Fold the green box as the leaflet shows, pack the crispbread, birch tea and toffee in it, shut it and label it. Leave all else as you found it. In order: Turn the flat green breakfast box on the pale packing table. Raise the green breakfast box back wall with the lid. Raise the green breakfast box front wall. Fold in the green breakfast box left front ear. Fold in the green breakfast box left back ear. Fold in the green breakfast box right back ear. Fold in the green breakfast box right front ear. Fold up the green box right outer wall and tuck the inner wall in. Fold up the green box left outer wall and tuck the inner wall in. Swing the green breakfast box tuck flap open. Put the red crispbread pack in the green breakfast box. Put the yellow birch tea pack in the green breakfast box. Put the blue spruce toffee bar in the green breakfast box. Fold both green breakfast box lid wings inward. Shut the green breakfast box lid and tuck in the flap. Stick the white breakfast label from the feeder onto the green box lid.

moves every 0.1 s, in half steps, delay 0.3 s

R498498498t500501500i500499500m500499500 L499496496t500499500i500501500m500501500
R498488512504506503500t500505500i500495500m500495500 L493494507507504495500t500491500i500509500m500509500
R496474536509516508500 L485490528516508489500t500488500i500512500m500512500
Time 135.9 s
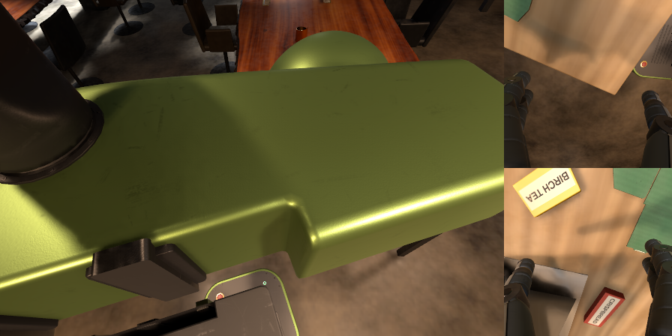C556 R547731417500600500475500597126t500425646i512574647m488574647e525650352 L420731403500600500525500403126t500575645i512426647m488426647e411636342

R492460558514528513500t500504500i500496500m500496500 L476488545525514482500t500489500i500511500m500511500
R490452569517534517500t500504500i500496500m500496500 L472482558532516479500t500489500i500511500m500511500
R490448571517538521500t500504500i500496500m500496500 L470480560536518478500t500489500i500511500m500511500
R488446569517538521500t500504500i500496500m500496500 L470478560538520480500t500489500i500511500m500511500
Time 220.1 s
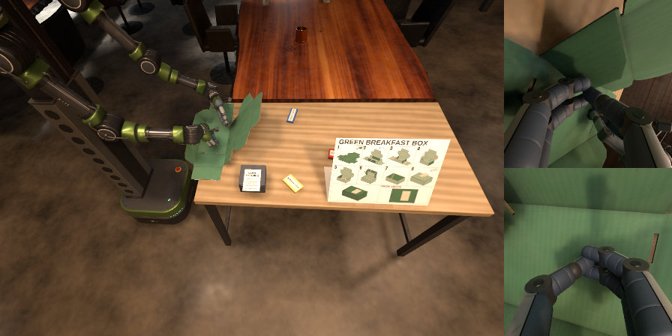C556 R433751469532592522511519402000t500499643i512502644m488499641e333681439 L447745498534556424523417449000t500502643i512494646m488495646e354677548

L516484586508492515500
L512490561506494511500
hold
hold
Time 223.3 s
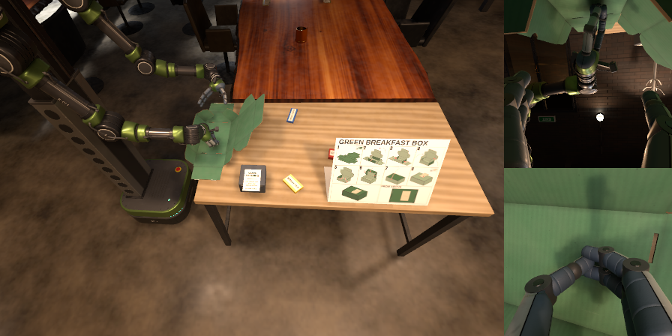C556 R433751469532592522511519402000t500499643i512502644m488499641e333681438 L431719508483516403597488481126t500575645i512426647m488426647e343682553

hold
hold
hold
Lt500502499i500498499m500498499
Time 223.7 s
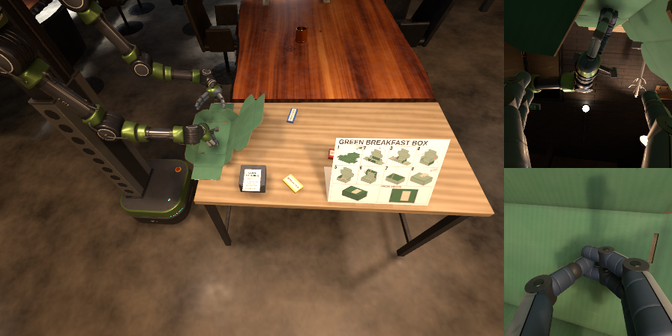C556 R433751469532592522511519402000t500499643i512502644m488499641e333681439 L428723508487510401599497486126t500575645i512426647m488426647e340683553

Lt500509496i500491496m500491496
Lt500518489i500481489m500481489
Lt500523485i500476485m500476485
Lt500519486i500480486m500480486
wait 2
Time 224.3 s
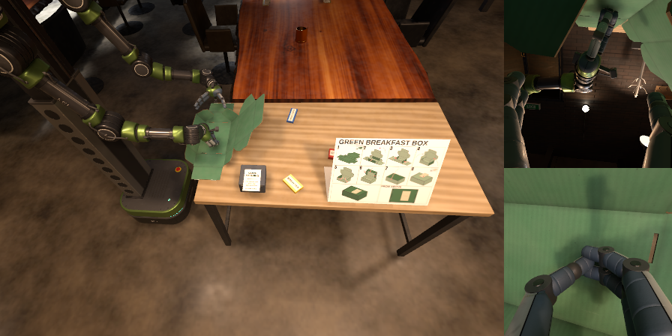C556 R433751469532592522511519402000t500499643i512502644m488499641e333681439 L428723508487511401599497486126t500588638i512413640m488414640e340683553

Rt500518489m500490497
Rt500517489i500488493m500491497
Rt500518489 Lt500491506i500510505m500509505
Ri500487493m500490497 Lt500487509i500513508m500513508
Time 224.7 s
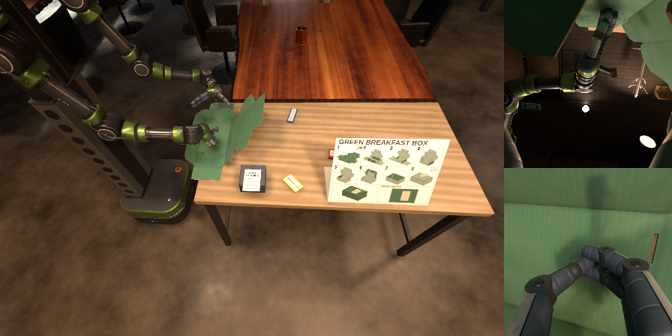C556 R433751469532592522511519402000t500499643i512502644m488499641e333681439 L428723508487511401599497486126t500603627i512398629m488398629e340683553

Li500511506m500512507
Lt500490507i500510507m500510507
Rt500519489 Lt500496502i500505503m500504503
Lt500490505i500510505m500509505
Lt500497501i500502501m500503501
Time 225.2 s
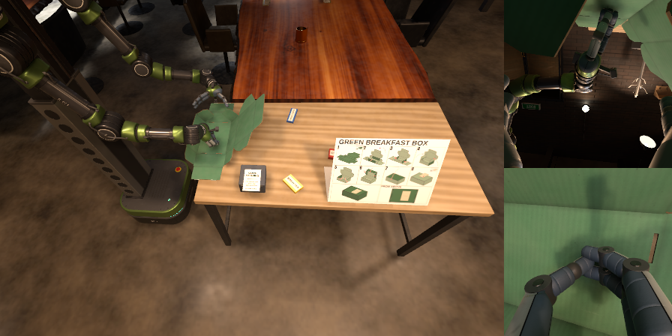C556 R433751469532592522511519402000t500499642i512501644m488499641e333681439 L428723508487511401599497486126t500590636i512411637m488412638e340683553

Lt500490505i500507504m500508504
Lt500484507i500511505m500512505
Lt500503499i500498499m500498499
Lt500505499i500498500m500498500
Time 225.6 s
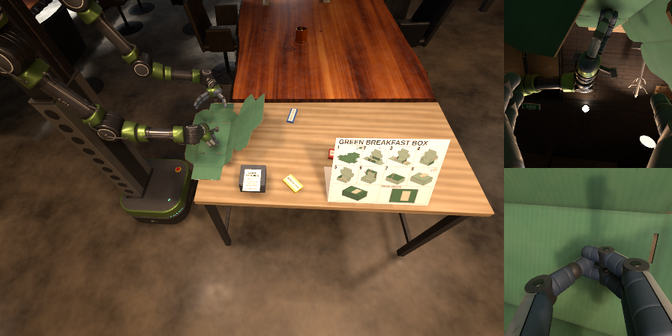C556 R433751469532592522511519402000t500499643i512501644m488499641e333681439 L428723508487511401599497486126t500582640i512418641m488418641e340683553

Lt500510496i500493497m500492497
hold
Lt500503498
hold
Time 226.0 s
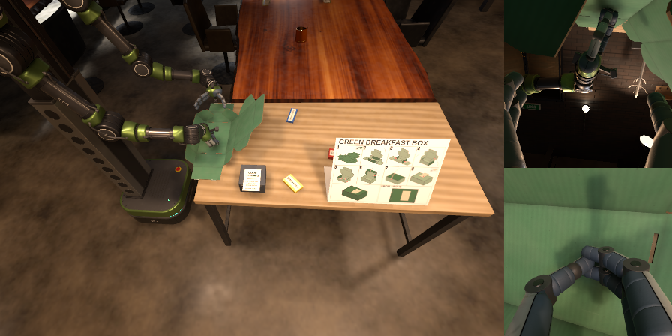C556 R433751469532592522511519402000t500499643i512501644m488499641e333681439 L428723508487511401599497486126t500582641i512419642m488419642e340683553

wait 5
L498512498
L498534498500498500500
L505546495500496498500
L517538495499496496500
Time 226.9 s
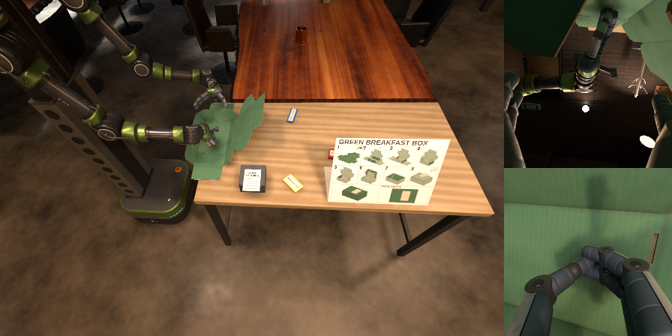C556 R433751469532592522511519402000t500499643i512501644m488499641e333681439 L428723508487511401599497486126t500585639i512416641m488416641e340682553

L532524493499496494500
L542512493499496494500
L546508493501496494500
L546512493501498494500
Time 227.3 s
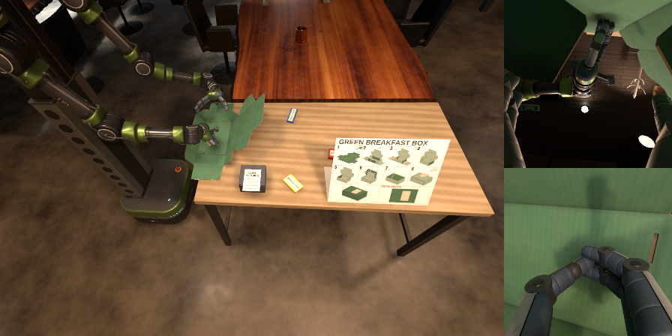C556 R433751469532592522511519402000t500499643i512501644m488499641e333681439 L429729507488510401599496488126t500585639i512416641m488416641e344681553

L537516494502498502500
L523522496502498514500
L509520497503498519500
L500514498502500514500
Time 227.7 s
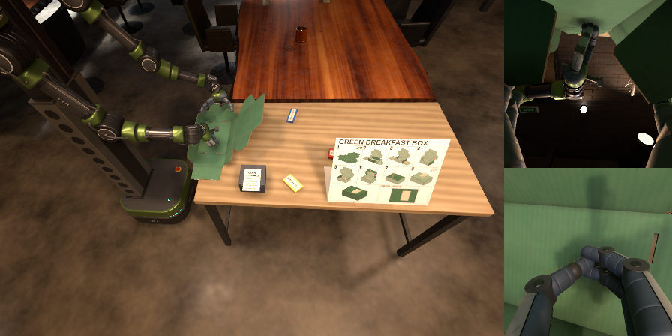C556 R432751469532592522511519402000t500499643i512501644m488499641e333681439 L437730506491510401599493490126t500585639i512416640m488416641e354676554

hold
hold
hold
Li500499500
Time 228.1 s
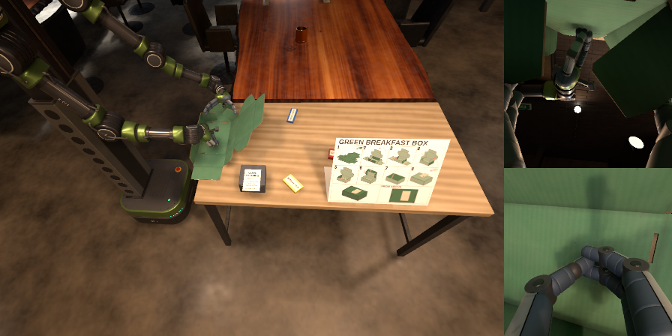C556 R432751469532592522511519402000t500499643i512501644m488499641e333681439 L440733506490510401599503490126t500585639i512416641m488416641e363671555

Rt500517491i500488495m500491498 Lt500496502i500504502m500506503
Rt500513493i500491496m500494499 L490502498t500489506i500512506m500514506
Rt500511495i500493497m500496500 L484504499500500500500i500512506m500513505
Rt500509496i500494497m500497501 L480504499500502502500t500503498i500510504m500510503
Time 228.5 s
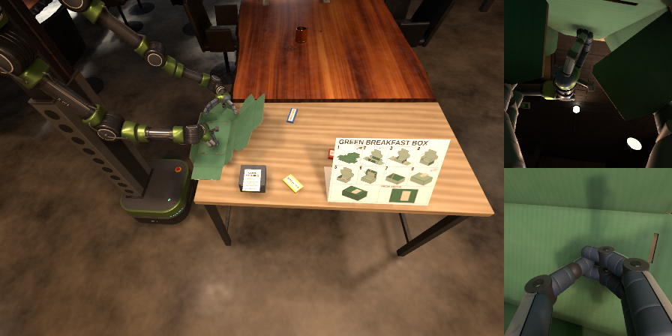C556 R433751469532592522511519402000t500499643i512501644m488499641e333681438 L440733506490510401599504490126t500585639i512416641m488416641e363671555

Ri500495497m500498501 L478506500499502504500i500510502m500511501
Rt500507497i500495498m500499502 L478506500499502504500i500513500m500513500
Ri500496498 L478508500501502506500i500511500m500512500
Rt500506498m500500502 L478508498501502506500t500502499i500510499m500511500
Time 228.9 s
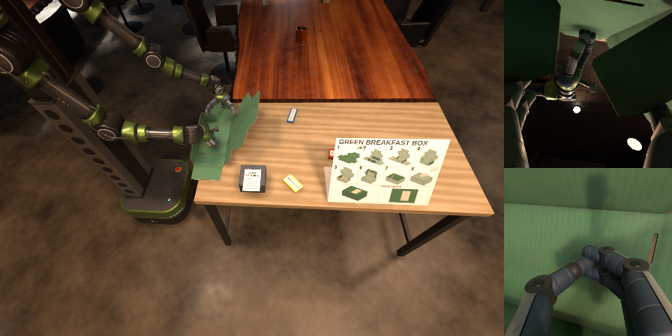C556 R432751469532592522511519402000t500498643i512503645m488499642e333681438 L438733506489511401599505490126t500582641i512431647m488433647e360673554

L476510498501502508500t500502499i500511500m500512500
Ri500496498 L476512498i500511500m500512500
Rt500506498 L476514498499502508500i500512500m500512500
L476514498500502510500i500512500m500512500
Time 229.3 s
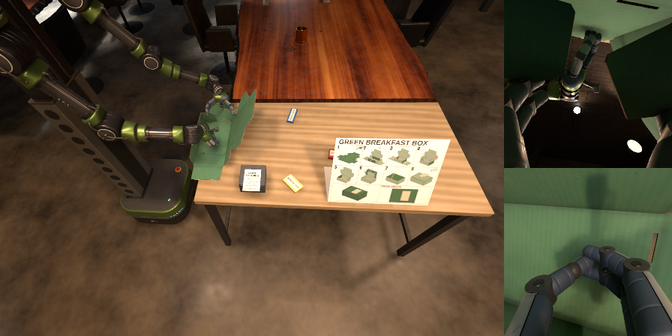C556 R432751469532592522511519402000t500498643i512503645m488499642e333681438 L436733506488511401599506489123t500587638i512446647m488448647e356676554

L476514498i500512500m500512500
L478516498500502512500i500512500m500511500
Rt500505498m500500502 L484518497500504512500i500510500m500505500
L488518498500504514500i500505500m500504500
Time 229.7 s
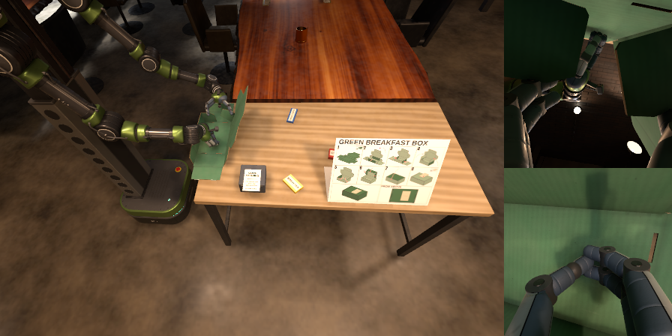C556 R432751469532592522511519402000t500498643i512503645m488499642e333681438 L433733506487512401599508488109t500588637i512460647m488463647e352677554

L492520497t500498501i500501500m500501500
L492520497499502516500t500494503i500502499m500504499
L492522497499502518500t500491505i500505499m500506499
L492522497499504518500t500491505i500506499m500507499
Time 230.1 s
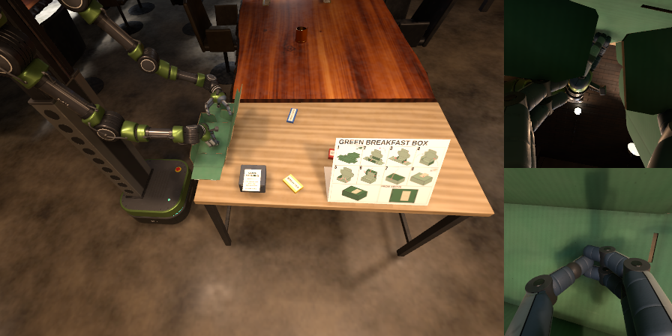C556 R432751469532592522511519402000t500498644i512503645m488499642e334681439 L432733506486512402599508487102t500588638i512468647m488469647e352678554

L492524497499504520500t500493503i500506499
Lt500495502i500506499m500504499
Lt500490505i500506499
Lt500491505i500504500
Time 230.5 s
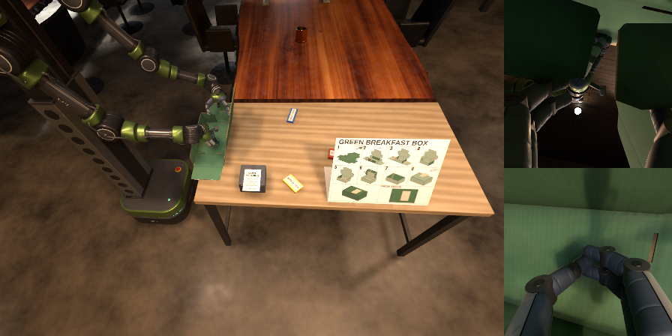C556 R432751469532592522511519402000t500498644i512503645m488499642e334681439 L432733506485512402599510486086t500577643i512472646m488475646e353677554

L492524497
hold
L494524497
L494524499
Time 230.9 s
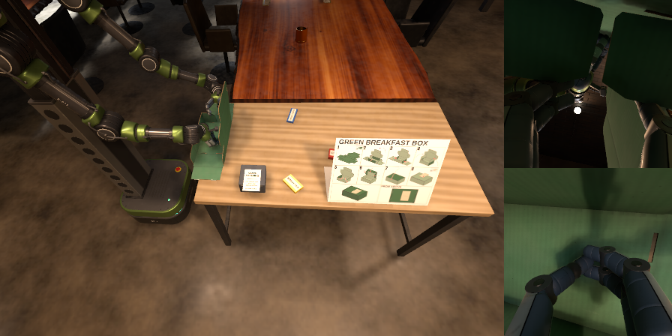C556 R432751469532592522511519402000t500498644i512503645m488499642e334681439 L432734506484511402598512486070t500564649i512476645m488477645e354677554

L494526499
L494528499
L494530499
hold
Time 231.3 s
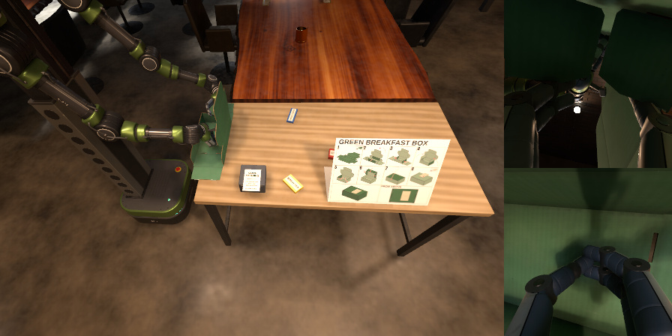C556 R432751469532592522511519402000t500498644i512503645m488499642e334681439 L432734506484511402598512485065t500560650i512478645m488477645e355676554

hold
hold
Rt500508496i500495498m500499501 Lt500504499i500499500
Rt500513493i500490496m500495499 Lt500496500i500504498m500505498
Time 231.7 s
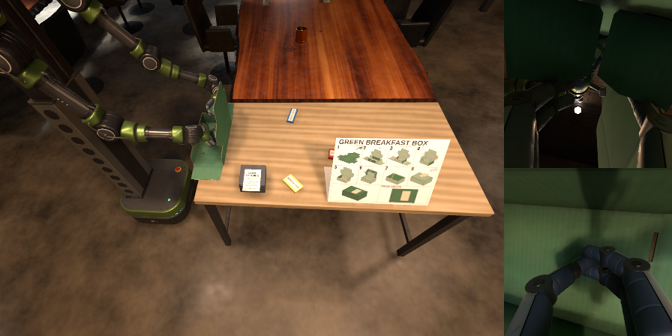C556 R432751469532592522511519402000t500497644i512503645m488499642e334681439 L432734506484511402598511485064t500559651i512478645m488477645e356676554

Rt500515491i500489494m500493498 Lt500493501i500505498m500507498
hold
hold
Rt500515492 Lt500498500i500504499
hold
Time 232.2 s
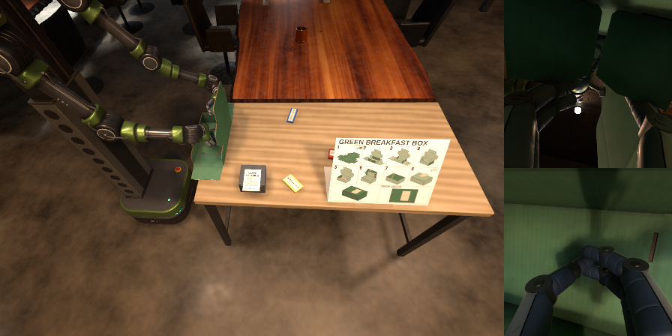C556 R432751469532592522511519402000t500498643i512502645m488499642e334681439 L433734506484511402598511485055t500553651i512480644m488482643e356675554

hold
hold
Lt500499500
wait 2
R492488501
R492454501
R496416501 Lt500499500
R502394500499502496500i500490495
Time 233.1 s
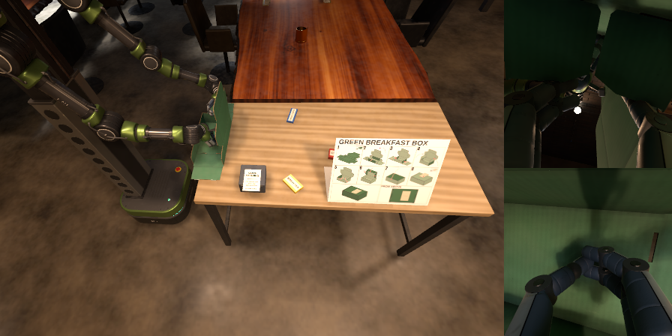C556 R432751469532592522511519402000t500498643i512502644m488499642e334681439 L433734506484511402598511485052t500551651i512481644m488484643e356675554

R500400498500502486500m500491496
R501412496501502472500
R499426494502500462500
R503430492503498456500
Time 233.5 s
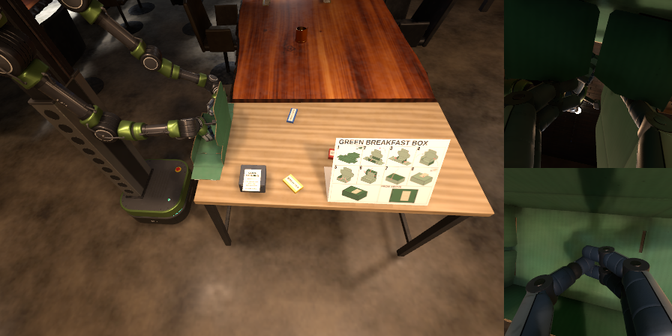C556 R431738469532592521511518402000t500499643i512502645m488501644e330683439 L433735506484511402598511485050t500550651i512481644m488484643e356675554

R505434495502498454500t500512494i500492496m500493497
R506438499498500453500t500505497i500497498m500498499 L486528498t500499500
R506442503493504454500t500499500i500502501m500504502
R505442507490510454500t500498500i500503501m500504502
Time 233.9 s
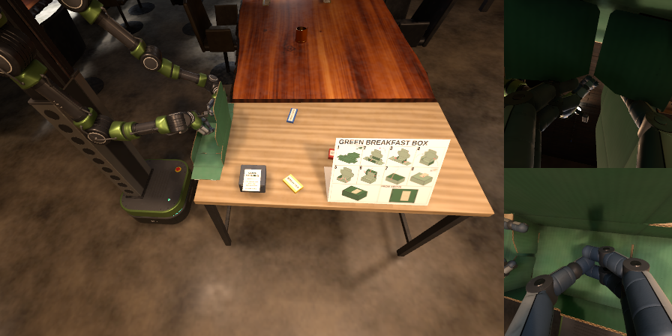C556 R432723468554581522515516403000t500499643i512502645m488501644e319686438 L433735506484511402598511485051t500550651i512481644m488484643e356675554

R507444505489514456500
R514446502489516456500
R529450495490514460500t500499500m500503501
R548458490492512464500
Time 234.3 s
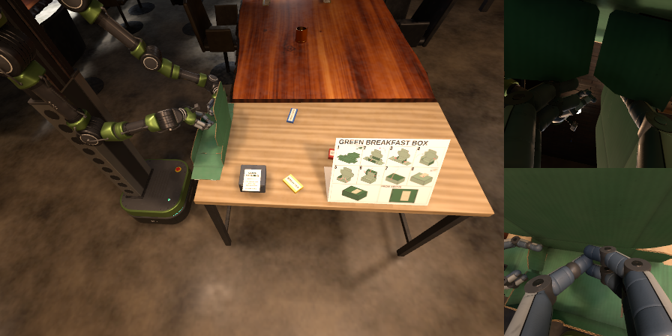C556 R433712468575565516514507401000t500497644i512504646m488503645e309687439 L433735506484511402598511485050t500549651i512481644m488484643e356675554

R569474487496508477500m500504501
R585490490
R595504490
R597514490
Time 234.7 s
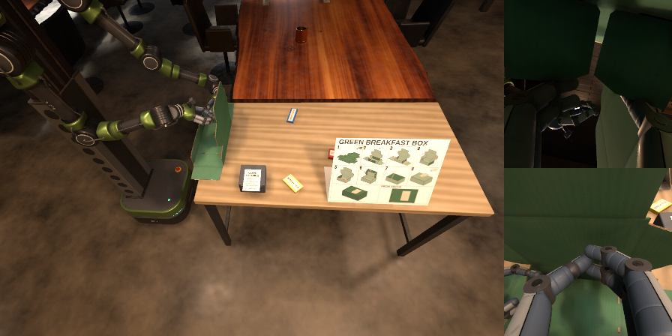C556 R438705467587549508508501400000t500496644i512505646m488503644e306687439 L433735506484511402598511485050t500550651i512481644m488484643e356675554

R595524490
R583528492i500501501
R537514496m500500501
R488496502
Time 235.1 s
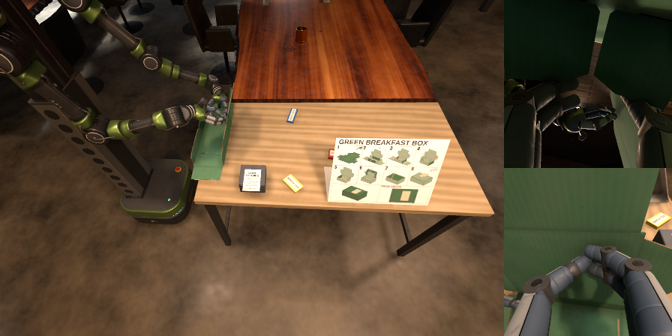C556 R455706465588547507507500400000t500496644i512504645m488506645e322685439 L433735506484511402598511485050t500550651i512481644m488484643e356675554

R446482507
R427482510i500499500
R421486509t500501500
R428490508m500499500
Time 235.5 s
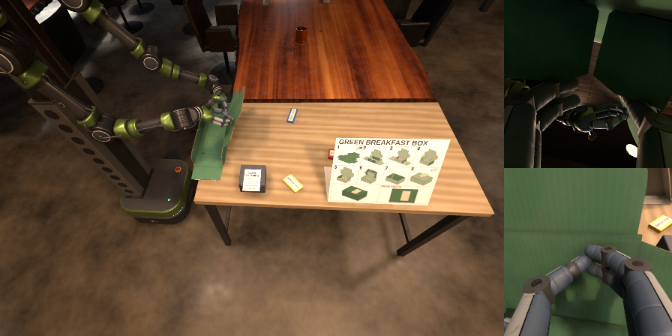C556 R458706465588547506507500400000t500495644i512505646m488506646e325684439 L433735506484511402598511485049t500549651i512481644m488484643e356675554

R450494506
hold
hold
R502502500
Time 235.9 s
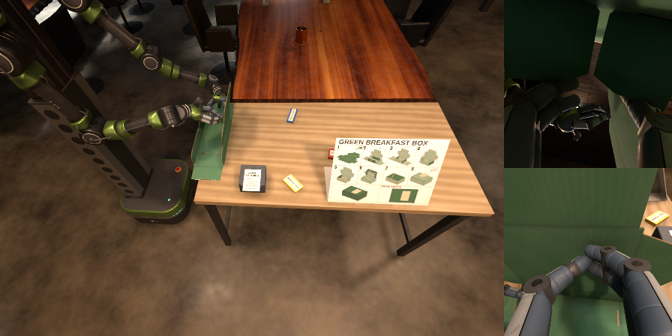C556 R445704466588547506507500400000t500496644i512505646m488506646e313687439 L433735506484511402598511485050t500549651i512481644m488484643e356675554

Rt500501500m500499500
Ri500499499
Rm500498499
hold
R504504501
R506506499i500499500
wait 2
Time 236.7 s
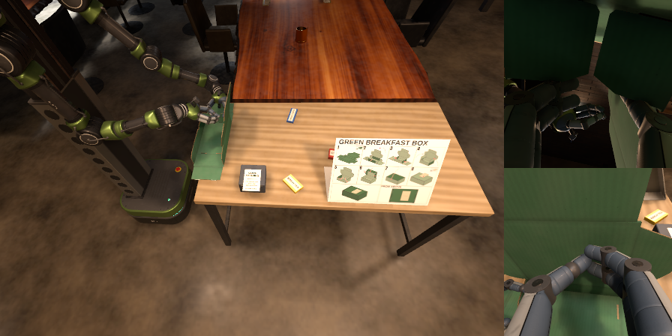C556 R443703466588547506507500400000t500496645i512505646m488505646e310687439 L433735506484511402598511485049t500549651i512481644m488484643e356675554

hold
hold
R488504474512504504500
R473506445525510506500
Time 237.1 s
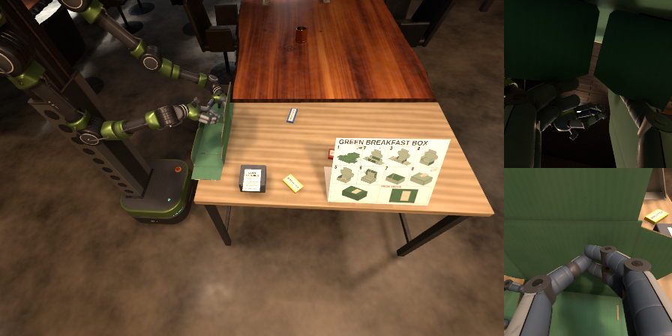C556 R444704466588547507507500400000t500496645i512505646m488505646e311687439 L433735506484511402598511485049t500549651i512481644m488484643e356675554

R463508421537514510500
R460510414542514513500
R468510415544514515500
R475516421544514517500
R486522425543512521500
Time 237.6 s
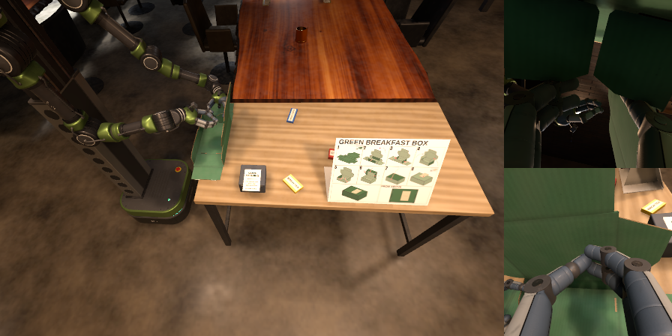C556 R440705459587549508503512401000t500496645i512505646m488505646e306687438 L433735506484511402598511485049t500549651i512481644m488484643e356675554

R496530428540512525500
R508538428540510529500
R518548430537508531500
R526558429535508532500
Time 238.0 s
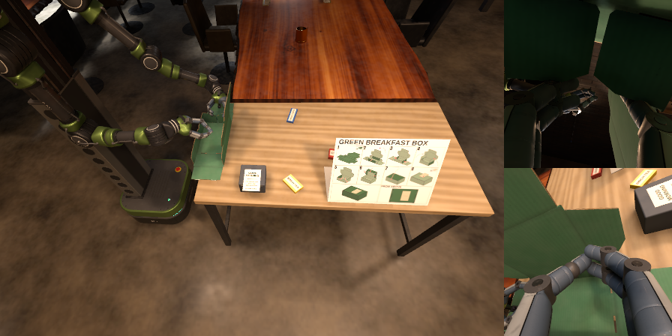C556 R434707446583554515493536407000t500496645i512505646m488505646e303688437 L433735506484511402598511485050t500549651i512481644m488484643e356675554

R534566431533506536500
R540578432530506538500
R545588435530506539500
R548594445530508539500
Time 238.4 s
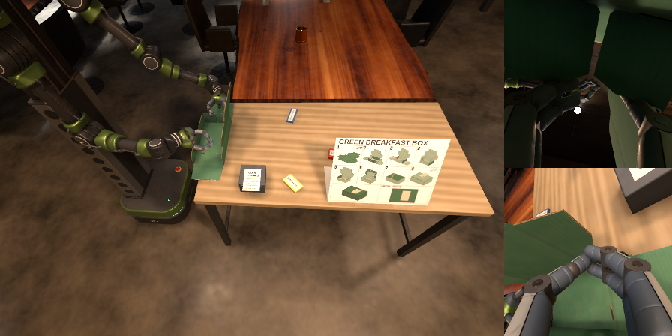C556 R436714434574563525481554418000t500496645i512505646m488505646e311687434 L433735506484511402598511485050t500549651i512481644m488484643e356675554

R547594459530510538500
R542584481531514536500
R535572500531518534500
R529556519531518534500
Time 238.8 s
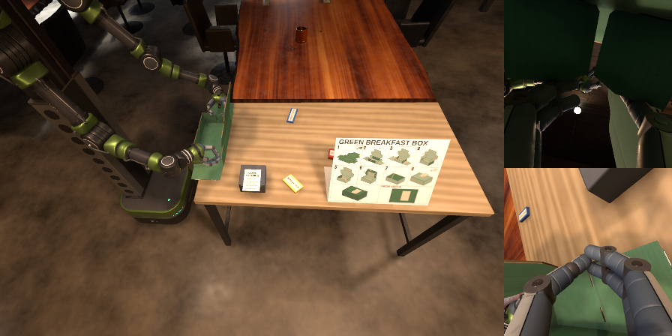C556 R444730422558573536463563432000t500496645i512505646m488505646e331681423 L433735506484511402598511485049t500549651i512481644m488484643e356675554

R525544533532514530500
R510530552526500516500
R491520565522488500500
R461512566516482489500
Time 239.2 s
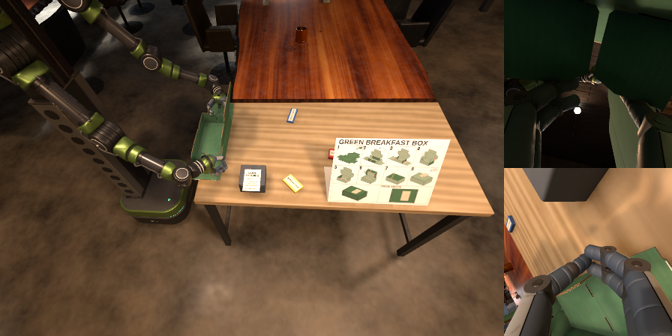C556 R449742422547575546445566448000t500496645i512505646m488505646e343674419 L433735506484511402598511486049t500549651i512481644m488484643e356675554

R437508558513484486500
R422508556
R423508558505496495500
R436510570503498496500
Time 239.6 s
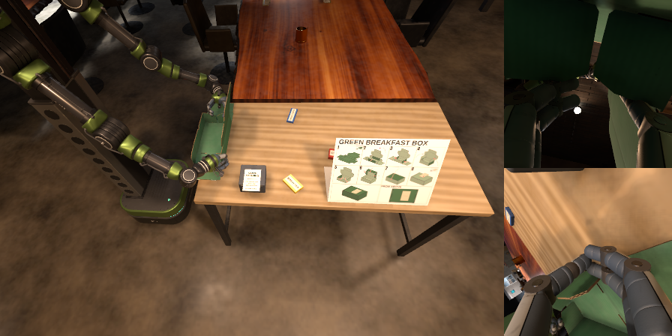C556 R447745432544569557447571454000t500496645i512505646m488505646e344674420 L433735506484511402598511485049t500548651i512481644m488484643e356675554

R452512581503496494500
R477514587500488488500
R498516587499478484500
R523514583496476485500t500502499
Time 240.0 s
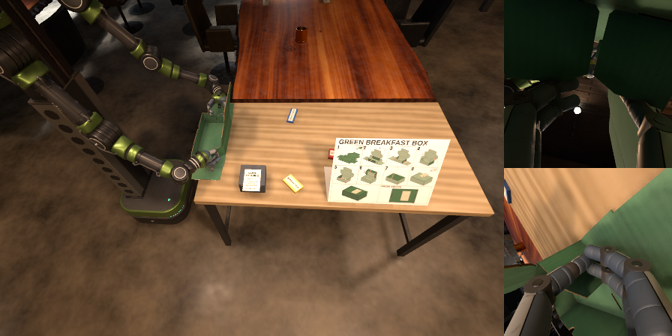C556 R434746442544566561451574454000t500496645i512505646m488505646e329682428 L433735506484511402598511485049t500549651i512481644m488484643e356675554

R541510572497480491500t500504498i500497498m500496499
R548506555502498498500t500501500i500499500m500498500
R542504539508514501500i500499500
R529502523508518503500t500501500
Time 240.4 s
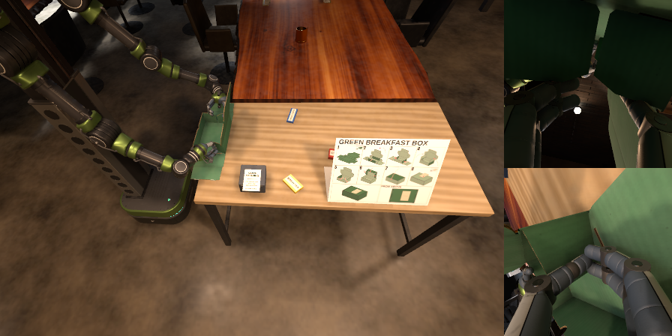C556 R433748455543563564461577450000t500496644i512505646m488505646e332681429 L433735506484511402598511485049t500549651i512482644m488484643e356675554

hold
R506502503502506500500
hold
hold
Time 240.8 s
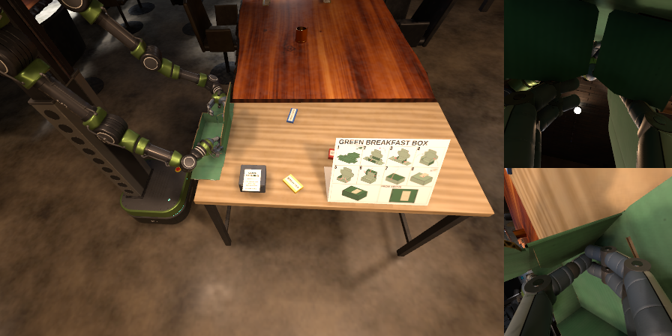C556 R440749463545561565461579453000t500496645i512505646m488505646e339678431 L433735506484511402598511485048t500548651i512482644m488484643e356675554

hold
hold
R489500492494488499500t500502499
R475500478490478496500
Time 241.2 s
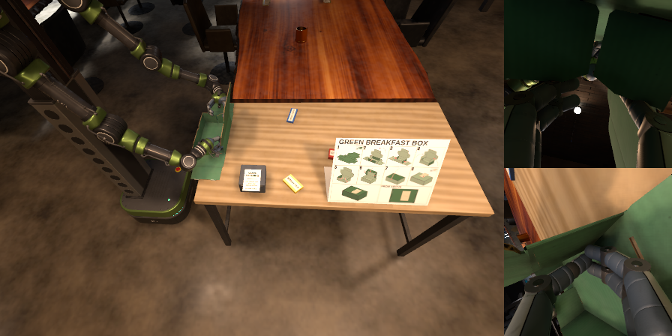C556 R440749463547561564459579454000t500496645i512505646m488505646e339679431 L433735506484511402598511485049t500549651i512482644m488484643e356675554

R464496451
R459494428496492499500
R463490409504508503500t500503499
R468484397508514503500t500505498i500497498m500497498
R466476391505508497500i500496498m500496498
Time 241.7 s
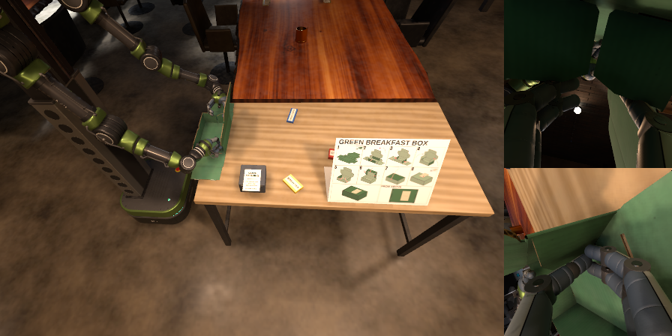C556 R436748458542563565465578448000t500496645i512505646m488505646e336680429 L433735506484511402598511485049t500548651i512482644m488484643e356675554

R455472391498496488500t500506498
R433472402496490475500t500506497i500495498m500495498
R410478418497486467500t500507497
R388488441499484467500m500494498
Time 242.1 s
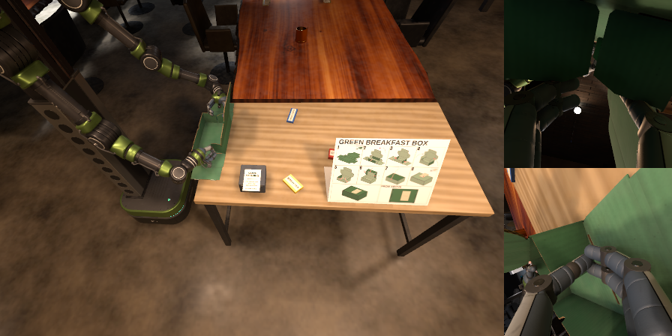C556 R430745441546561565463579452000t500497644i512505646m488505646e329682425 L433735506484511402598511485049t500549651i512482644m488484643e356675554

R380498464501482472500t500505498i500496498m500496498
R381516498503490480500t500499500i500499500m500499500
R396530527506500487500
R440530555507504493500t500501500
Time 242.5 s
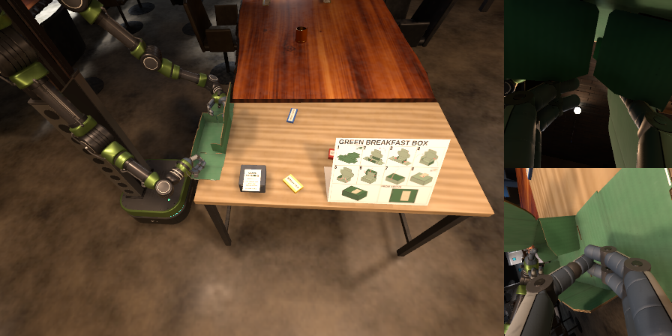C556 R415741427551554567481583448000t500498644i512505646m488505646e320684423 L433735506484511402598511485049t500549651i512482644m488484643e356675554

R493520566
R543510560502498498500
R571508548500494500500t500501499
R586506541500490502500
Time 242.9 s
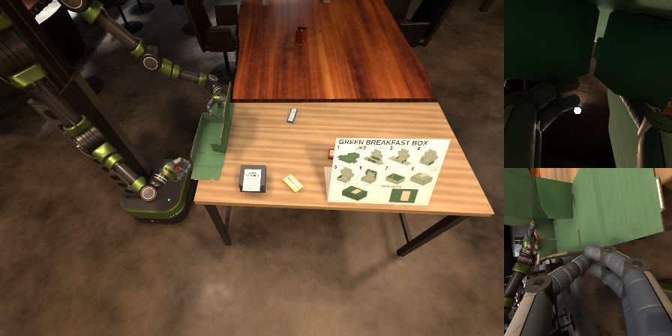C556 R399745430554548569488586450000t500496645i512505646m488505647e312686428 L433735506484511402598511485049t500549651i512482644m488484643e356675554

R588506541497486504500
R577506547491484507500
R564508553484484511500m500498499
R546508552483482519500
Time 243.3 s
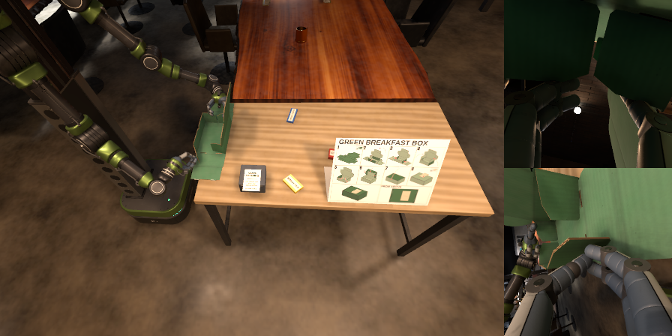C556 R410746440551547572490586450000t500496645i512505646m488505647e322684426 L433735506484511402598511485049t500549651i512482643m488484643e356675554

R533508548485478528500i500498499
R522508548488478533500t500504498i500496498m500496498
R513510555493478531500t500507498i500495498m500495498
R500508563494482523500t500505499i500497499m500497499
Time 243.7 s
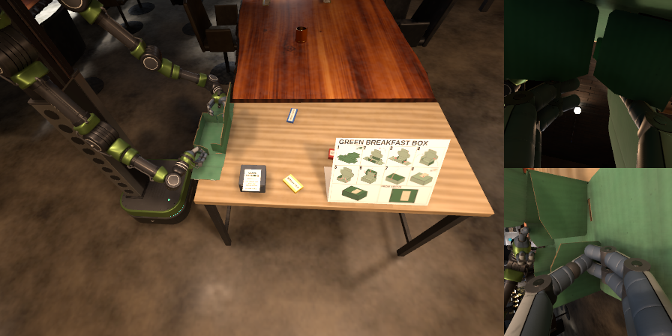C556 R419747447542555572490582444000t500497644i512505647m488505646e330682425 L433735506484511402598511485049t500549651i512482644m488484643e356675554

R487506567492482513500
R481502556487476508500t500500499i500498499m500498499
R481500541481470505500t500500499
R486498526477466504500t500502499i500497499m500497499
